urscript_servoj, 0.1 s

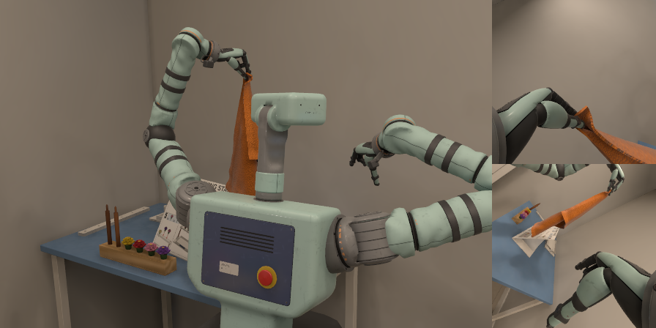R joints 89 86 -28 137 117 -69 39, 367 -112 417, 42 19 -89, 39 85 36, 60, tips 13 -11 103, 13 88 104, 5 36 63. L joints 115 82 -21 92 135 -115 52, 387 261 668, 54 -18 -82, -66 51 -55, 0, tips 13 -35 106, 13 -48 107, 5 -38 52. Torso joints 221. Base. Camera -961 -584 746, 83 52 -21, 53 -85 -2
servoj([1.5457, 1.4946, -0.4934, 2.3936, 2.0419, -1.2110, 0.6892]) # right
rq_move(65) # right
set_thumb([0.013, -0.011, 0.103]) # right
set_index([0.013, 0.088, 0.104]) # right
set_middle([0.005, 0.036, 0.063]) # right
servoj([2.0021, 1.4316, -0.3599, 1.6034, 2.3490, -2.0037, 0.9060]) # left
rq_move(255) # left
set_thumb([0.013, -0.035, 0.106]) # left
set_index([0.013, -0.048, 0.107]) # left
set_middle([0.005, -0.038, 0.052]) # left
set_torso([0.221])
set_base([0.000, 0.000, 0.0000])

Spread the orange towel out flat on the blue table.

servoj([1.5486, 1.4912, -0.4963, 2.3928, 2.0397, -1.2134, 0.6919]) # right
set_thumb([0.013, -0.010, 0.103]) # right
set_index([0.013, 0.089, 0.104]) # right
servoj([1.9997, 1.4326, -0.3582, 1.6023, 2.3489, -2.0028, 0.9033]) # left
set_thumb([0.015, -0.061, 0.095]) # left
set_index([0.018, -0.020, 0.094]) # left
set_base([0.001, -0.047, 0.0139])
